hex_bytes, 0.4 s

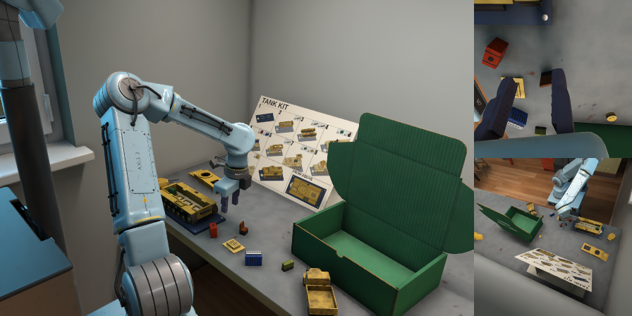R -1 583 993, -5 100 4, 56 -1 83, 41. Camera 663, 1 41 91, 100 -1 0

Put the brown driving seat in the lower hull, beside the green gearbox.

63D8008E37FE7617856D9
